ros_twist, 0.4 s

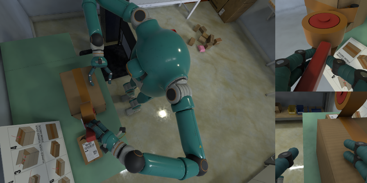R 358 0 209, 20 85 -49, 98 -16 12, 80, tips 0 -49 145, 12 48 147, -12 48 147. L 470 237 326, 46 -76 -46, 10 56 -82, 16, tips 0 16 144, 12 -16 148, -12 -19 148. Base. Camera 416 304 931, -31 -23 -92, -90 39 21

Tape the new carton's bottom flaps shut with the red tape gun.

right_twist: {linear: {x: 0.000, y: 0.000, z: 0.000}, angular: {x: 0.00, y: 0.00, z: 0.00}}
right_gripper: {position: 0.076}
right_thumb: {thumb_x: 0.000, thumb_y: 0.000, thumb_z: 0.000}
right_index: {index_x: 0.000, index_y: 0.000, index_z: 0.000}
right_middle: {middle_x: 0.000, middle_y: 0.000, middle_z: 0.000}
left_twist: {linear: {x: -0.001, y: 0.122, z: 0.008}, angular: {x: -0.05, y: 0.01, z: 0.01}}
left_gripper: {position: 0.001}
left_thumb: {thumb_x: 0.000, thumb_y: -0.003, thumb_z: -0.002}
left_index: {index_x: 0.000, index_y: 0.000, index_z: 0.000}
left_middle: {middle_x: 0.000, middle_y: 0.000, middle_z: 0.000}
cmd_vel: {linear: {x: 0.000, y: 0.000}, angular: {z: 0.000}}
